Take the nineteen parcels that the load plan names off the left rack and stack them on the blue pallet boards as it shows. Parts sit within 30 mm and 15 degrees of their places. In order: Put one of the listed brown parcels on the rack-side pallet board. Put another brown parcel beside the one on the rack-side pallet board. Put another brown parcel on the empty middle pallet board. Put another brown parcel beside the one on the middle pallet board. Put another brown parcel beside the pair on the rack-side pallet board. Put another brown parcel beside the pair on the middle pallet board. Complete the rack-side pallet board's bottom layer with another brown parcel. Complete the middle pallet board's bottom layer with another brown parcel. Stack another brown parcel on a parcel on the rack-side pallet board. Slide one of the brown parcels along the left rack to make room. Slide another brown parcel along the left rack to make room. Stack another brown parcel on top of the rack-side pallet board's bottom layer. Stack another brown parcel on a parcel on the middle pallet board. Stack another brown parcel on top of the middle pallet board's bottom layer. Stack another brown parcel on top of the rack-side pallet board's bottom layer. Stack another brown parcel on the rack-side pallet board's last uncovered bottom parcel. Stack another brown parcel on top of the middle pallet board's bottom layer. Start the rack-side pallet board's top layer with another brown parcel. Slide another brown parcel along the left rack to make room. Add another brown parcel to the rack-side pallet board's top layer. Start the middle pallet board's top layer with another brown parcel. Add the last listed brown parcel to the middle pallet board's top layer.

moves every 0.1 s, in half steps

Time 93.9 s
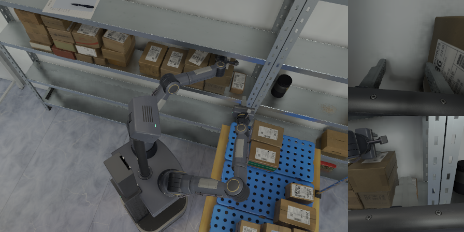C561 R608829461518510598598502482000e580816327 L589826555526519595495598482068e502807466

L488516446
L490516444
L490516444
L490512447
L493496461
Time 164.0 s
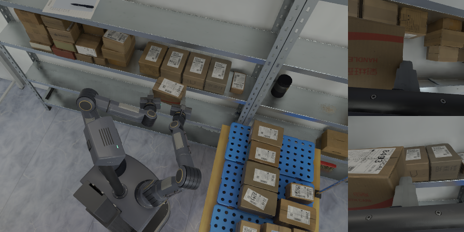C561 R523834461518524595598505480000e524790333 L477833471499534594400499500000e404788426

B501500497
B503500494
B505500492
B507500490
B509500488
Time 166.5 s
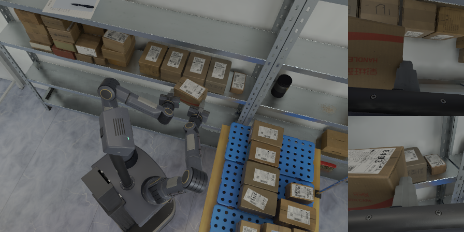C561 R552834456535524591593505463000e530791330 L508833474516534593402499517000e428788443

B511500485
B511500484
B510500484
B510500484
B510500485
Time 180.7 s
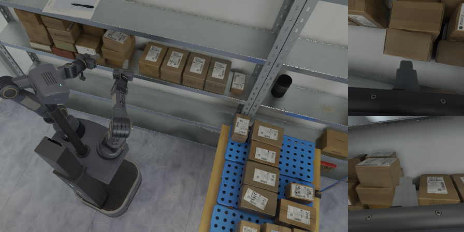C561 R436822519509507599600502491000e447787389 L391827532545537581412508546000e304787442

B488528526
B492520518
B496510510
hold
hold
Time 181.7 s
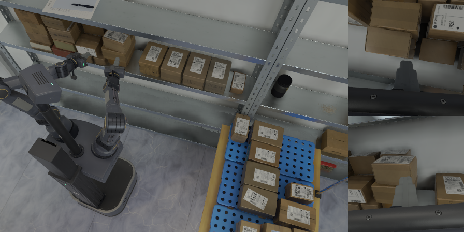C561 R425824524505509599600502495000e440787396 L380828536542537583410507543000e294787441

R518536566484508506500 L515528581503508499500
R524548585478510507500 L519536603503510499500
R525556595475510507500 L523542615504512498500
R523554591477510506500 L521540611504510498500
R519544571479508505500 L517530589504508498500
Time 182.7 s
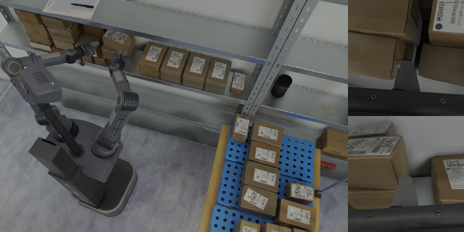C561 R432840551513533593598507483000e452792428 L386840569552533579415507553000e296792479

hold
R498498499
hold
hold
L501496498
hold
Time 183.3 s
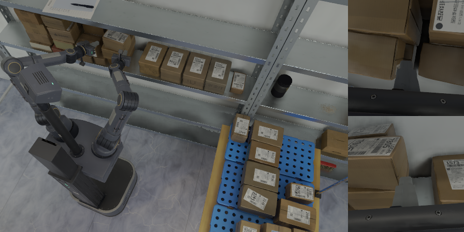C561 R432840551513533593598507483000e452792428 L386839569552533579415507553000e296792479

L499498497
hold
R504498505 L504498505
R514498519 L512498518
R521500536 L517500531
R523498547 L517500538e510520546
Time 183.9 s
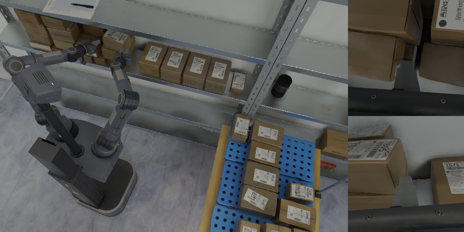C561 R435840555514533593598507483000e453793431 L388839573552533579415507553000e298794483

R520498555 L517498536
R520498555 L510498528
R514498546 L510498514
R505496532 L511498502
R492496519 L513498495
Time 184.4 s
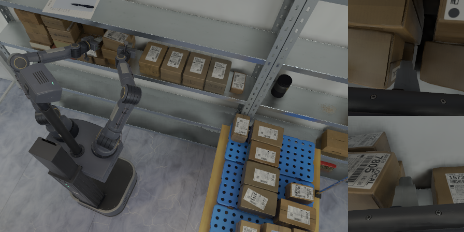C561 R439840568513533593598507483000e454797442 L392840579552534579415507553000e300797490

R483498510 L517496492
R482498505 L518498491
R482498502 L517498492
R480498501500498500500 L516498491
L516498491
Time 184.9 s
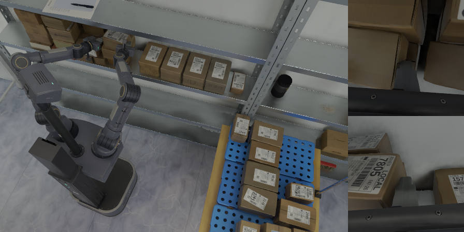C561 R437840570515533593598506481000e452798444 L394839579550534580414507551000e301797491

hold
hold
hold
hold
R479492498 L514492490
R477486494 L515486486
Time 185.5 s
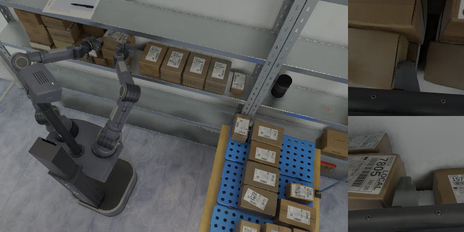C561 R437839570516534593598506481000e452798444 L394839579550534580414507551000e301797491

R474478477 L509478470
R467474456 L503476449
R461478430 L497478423
R456484412 L492486402
R452490400 L488490390
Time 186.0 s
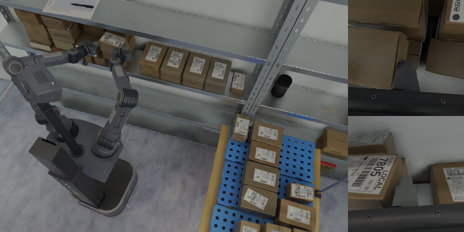C561 R434836558516533593598506481000e451793433 L391835566550534580414507551000e299791479

R450492396 L488492390
R455494411 L491494404
R462494435 L498496426
R470496465 L505498457
hold
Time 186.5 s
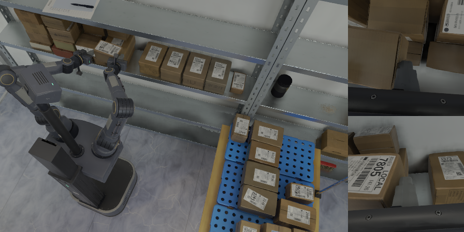C561 R429835539516533593598506481000e448788417 L386835547550534580414507551000e295787460

hold
hold
R478496497 L514496490
hold
B500499500
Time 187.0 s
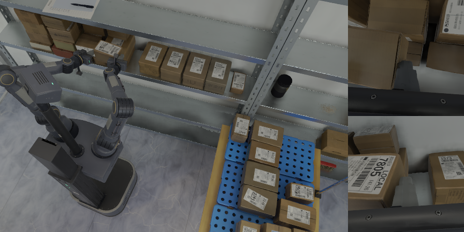C561 R429835539516534593598506481000e448788417 L386835547550534580414507551000e295787460

B499498500
B498497500
B496496500
B496494500
B495493500
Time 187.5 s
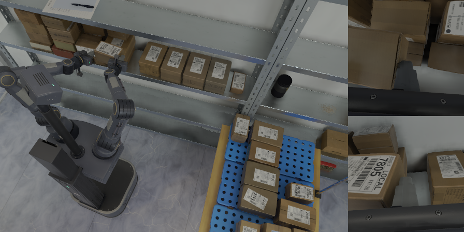C561 R430835537516534593598506481000e449788415 L387835545550534580414507551000e296787458

B495492500
B494492500
B494491500
B494491500
B494491500
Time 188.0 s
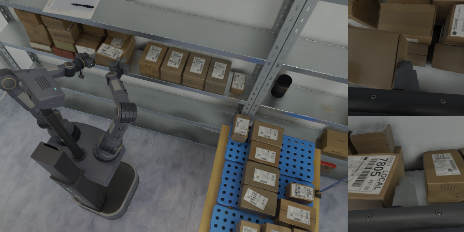C561 R433835532516534593598506481000e452788410 L390835540550534580414507551000e299787454

B494492500
B494492500
B495493500
B496493500
B496494500
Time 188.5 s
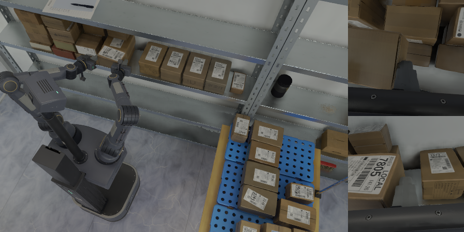C561 R436835529516534593598506481000e454788406 L393835537550534580414507551000e302787450

B497495500
B498497500
hold
B499499500
B498498500
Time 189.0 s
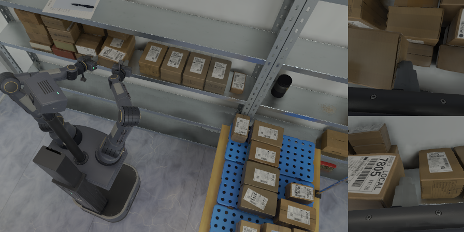C561 R437835528516534593598506481000e455788405 L394835536550534580414507551000e303787449

B497496500
B496494500
B495492500
B494492500
B495494500
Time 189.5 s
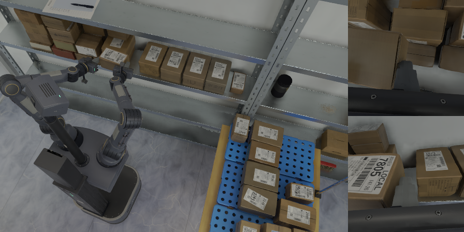C561 R439835524516534593598506481000e457788402 L396835532550534580414507551000e305787445

B497496500
hold
hold
hold
hold
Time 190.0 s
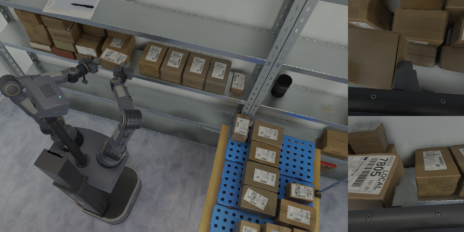C561 R439835523516534593598506481000e458788401 L396835531550534580414507551000e306787444

hold
hold
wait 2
B501499498
B502498496
B503496493
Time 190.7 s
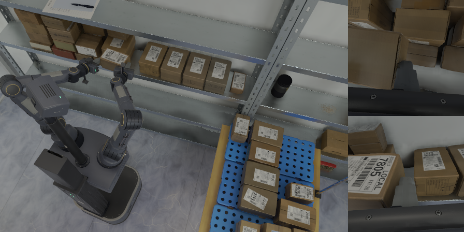C561 R441835523517534593598506480000e459788401 L398835531550534580414507551000e307787445

B503495491
B504493489
B505493488
B505492487
B505491485
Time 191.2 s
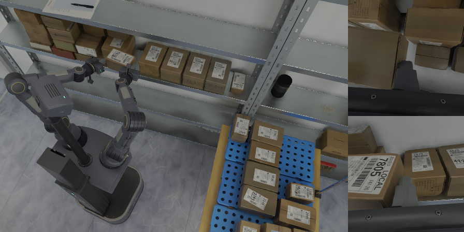C561 R450835521521534592597506476000e462788398 L408835531554534577417507555000e312787448

B506491484
B506491484
B506491485
B506492486
B505493487
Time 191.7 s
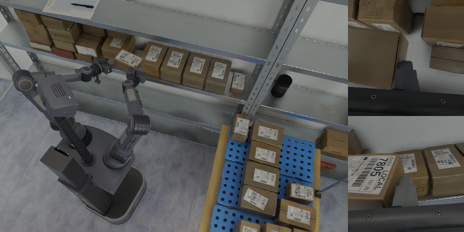C561 R462835518526534591595506471000e468788394 L420835530558534574420507559000e321787453

B504493488
B504494489
B504495492
B502497494
hold
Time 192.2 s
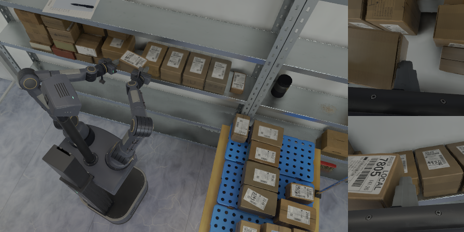C561 R469835515528534590594506468000e471788392 L427835529560534572422507562000e326787455

B500499498
B501499498
B502497496
B503496493
B504495491
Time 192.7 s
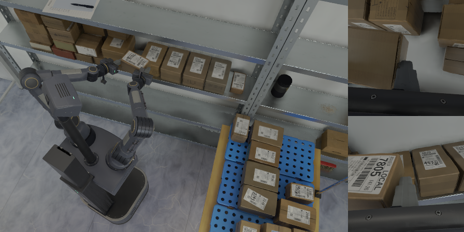C561 R471835515530534589594506467000e472788391 L430835529561534572422507563000e328787456

B505494489
B505492487
B505491486
B505491485
B506491484
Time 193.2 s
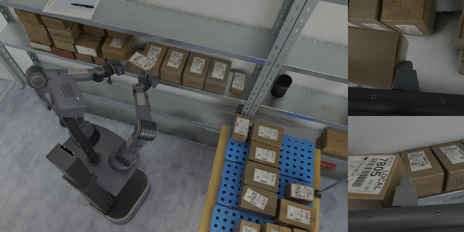C561 R482835510534534588592506462000e476788387 L442835527564534569426507567000e335787459

B506492484
B506492485
B505492487
B505492488
B504494489
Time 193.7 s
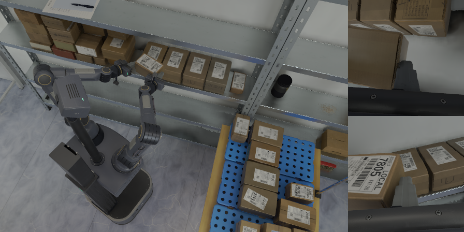C561 R493835506538534586590506457000e480788383 L453835524568534565429507570000e343787462

B504495491
B503496493
B502498496
hold
B500499498
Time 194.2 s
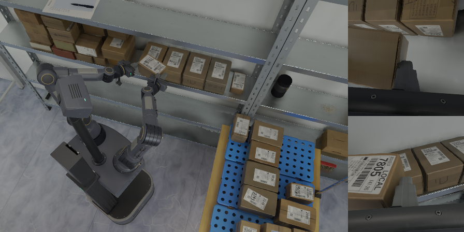C561 R496835504540534585589506456000e482788381 L457835523569534564430507571000e346787463

B501498496
B502496494
B504495492
B504494489
B505493487
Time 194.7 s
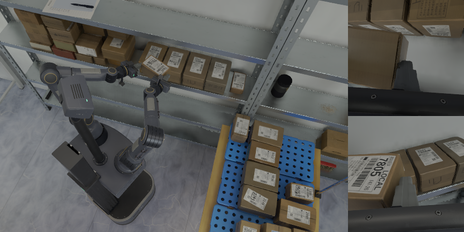C561 R502835501542534584588506453000e484788379 L463835522571534562432507573000e350787464

B505492486
B506491486
B506491485
B506491484
B506491484
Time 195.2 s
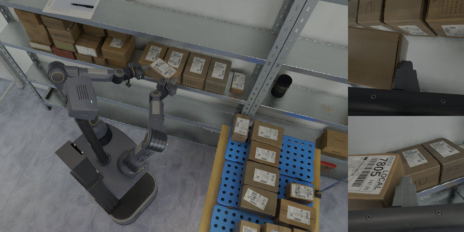C561 R512835495547534582585506448000e488788374 L475835517574534558437507577000e359787466

B506492486
B505493488
B504493489
B503494490
B503496492
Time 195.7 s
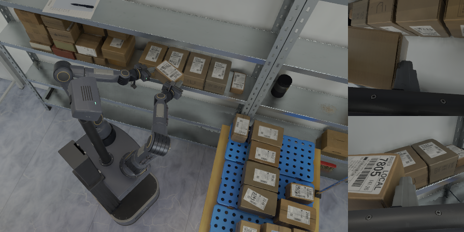C561 R520835490550534580583506445000e491788370 L484835514576534555440507580000e366787468

B502498495
hold
B501499499
B501498497
B502497494
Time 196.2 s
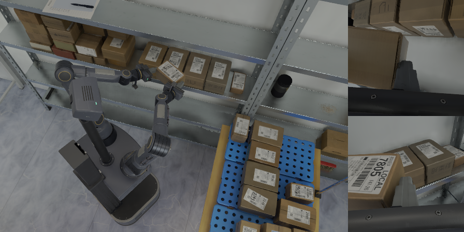C561 R522835489551534579583506444000e491788369 L486835513577534554441507580000e368787468

B503495492
B504494490
B505493488
B505492486
B506492486
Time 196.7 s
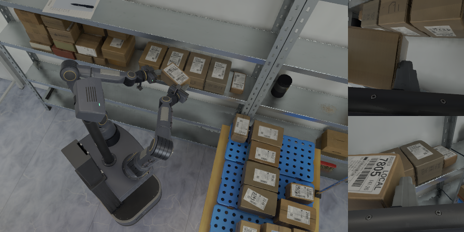C561 R530835483554534577580506441000e494788365 L495835509579534551444507583000e375787469

B506491485
B506491484
B505491485
B505492486
B505492487
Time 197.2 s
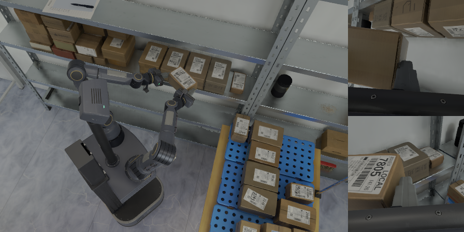C561 R539835476558534574577506436000e497788360 L505835503582534547448507585000e383787470

B505493488
B504494489
B503496491
B502497494
hold
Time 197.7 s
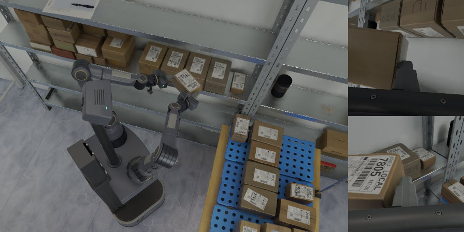C561 R545835471561534572575506434000e499788356 L511835500583534544451507587000e389787470

B501499499
B501499498
B502497495
B503496493
B504495491
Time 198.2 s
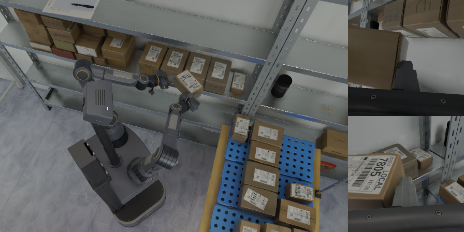C561 R547835469562534571574506433000e500788355 L514835498584534543452507588000e391787471

B505493489
B505492487
B505492485
B506492484
B506491484
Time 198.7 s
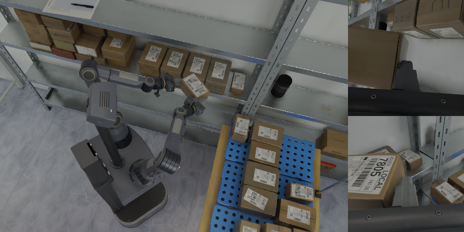C561 R555835462565534568570506429000e502788350 L524835492586534538457507590000e399787471

B506491485
B505491485
B505492487
B505493488
B505494489
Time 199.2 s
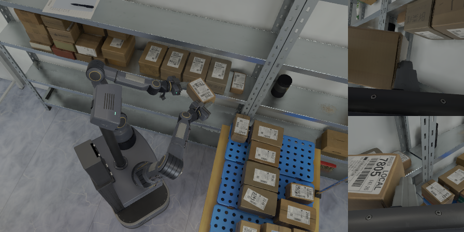C561 R563835453568534565567506426000e504788345 L533835486588534534461507592000e408787470

B504495491
B502496494
B501498496
hold
B501499498
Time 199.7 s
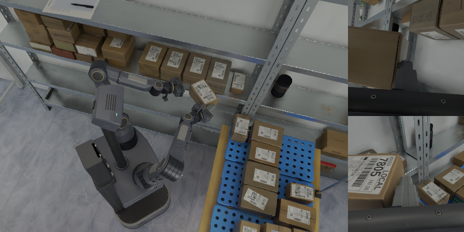C561 R565835451570534563566506425000e505788342 L536835483588534533463507593000e411787470

B502498496
B503496494
B503495491
B504493489
B505493487
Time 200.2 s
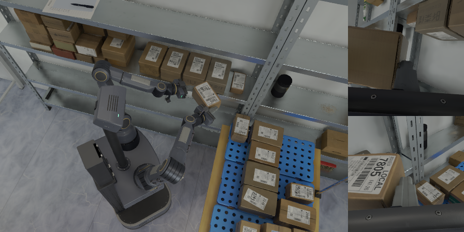C561 R570835446571534561563506423000e506788340 L542835479589534530466507594000e416787470

B505492486
B505492485
B506491485
B506491485
B506491485
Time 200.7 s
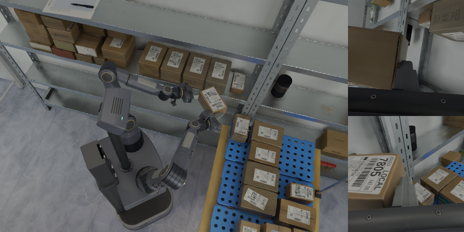C561 R577835436575534557559506420000e508788334 L551835471591534525471507595000e424787468

B506492486
B505493487
B504493489
B503494491
B503496493
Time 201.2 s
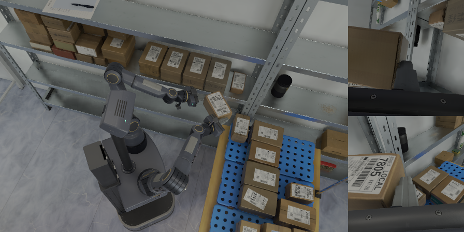C561 R582835428577534554556506417000e509788329 L558835464592534522475507597000e432787467

B502498495
hold
B501498497
B503496493
B504494490
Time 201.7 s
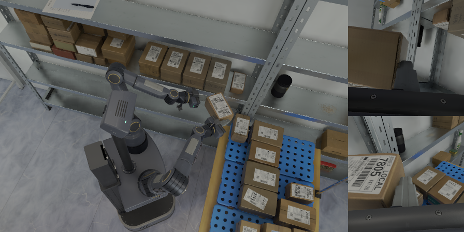C561 R584835425578534553554506416000e510788327 L560835462592534520477507597000e434787466

B504494490
hold
hold
hold
hold
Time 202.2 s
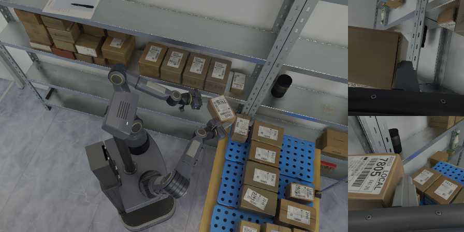C561 R586835423579534552553506416000e510788325 L562835459592534519478507597000e437787465

hold
R485498511 L506498480
R488512499502498501500 L514512473498508499500
R494528484502504501500 L524530461498514499500
R502554465502510501500 L540554445500522500500
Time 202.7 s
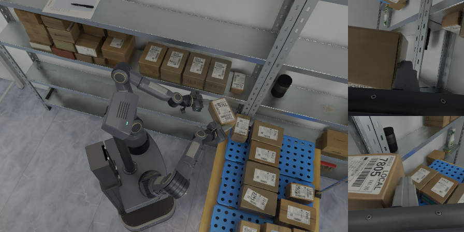C561 R587838420580534549550506414000e510788325 L565838457593534516480507598000e441788468

R508568450501514498500 L550568435501526498500
R509578441501516498500 L554578425500528500500
R508578442503516499500 L552578424498528499500
R508580442503518499500 L553580422498530499500
R510578444502518501500 L553580422498530499500e617578559
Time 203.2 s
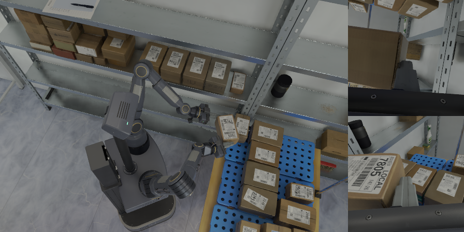C561 R593860401589533532531507405000e516790326 L579859442594534496502507600000e466798483

R511578445500518500500 L551578421498528499500e614586546
R511580445500518500500 L551580419498528499500e610592537
R510580446501518498500 L551578419500528500500e602594524
R511578445503518499500 L549580417500530500500e596598515
R512576447503516499500 L548578419498530499500e587594504
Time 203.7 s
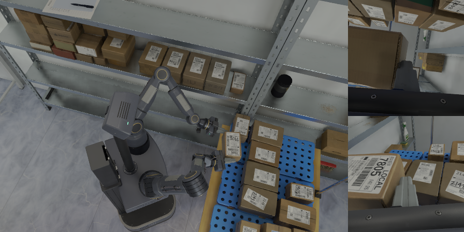C561 R598881383593533513511506401000e531798329 L593880427591534477522507597000e492820492

R512578447503518499500 L548580416498530499500e584600497
R511578449500518500500 L547578418498528499500
R511578452500518500500 L544580418498528499500
R512578462503514499500 L538580427498524499500
R509580472503510499500 L530580438498520499500
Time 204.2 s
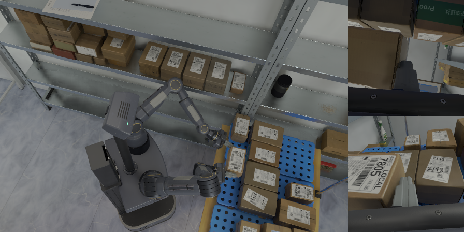C561 R602902368594533495493506400000e548813331 L605901412585534460540507591000e509844489

R507580493 L515580457498514499500
R504580508 L505580475
R503580517503496499500 L500582483
R503580517e543590508 L500582483e506600499
R503580517e538594494 L500582483e501600496
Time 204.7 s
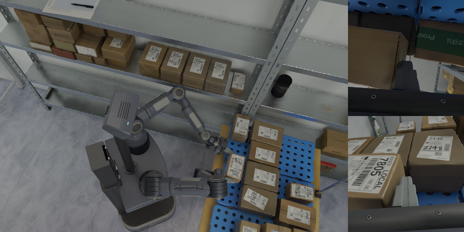C561 R604921366594533493490506401000e561833334 L608920410584534458543507590000e514866489

R503576517e530596484 L500578483e498596492
R503560517e521582480 L497560483e497576491
R500544517e512558486 L495544482e494558491
R499526516 L494528481
R496518517 L492522483
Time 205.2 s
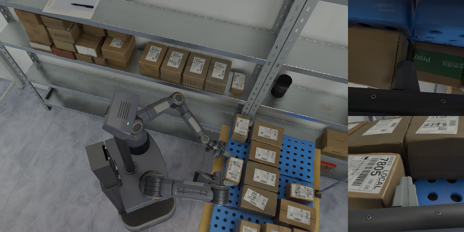C561 R605936367594533493490506401000e566851331 L609935410584534458543507590000e512882488

R497512515 L494514481
R497508515 L494508481
hold
hold
R496502509 L495502489
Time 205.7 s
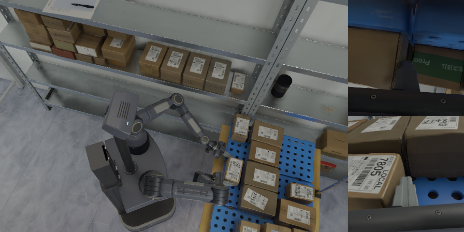C561 R605938367594532493490506401000e566853331 L609937410584533458543507590000e512885488

R494500501 L497500498
R495500494 L501498506
R490498490e495506475 L498496513
R466492496e497514469 L483490518
R438486509 L463486516
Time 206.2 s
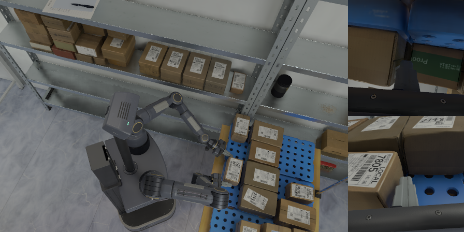C561 R600937366594533495492507401000e566855326 L608936412583533456544507589000e510885490

R423484517 L453484516
R422480519 L452482518
R427470515500494500500 L448470515
R430454513498488499500 L443454516
R438436509498482499500 L437436518501498498500
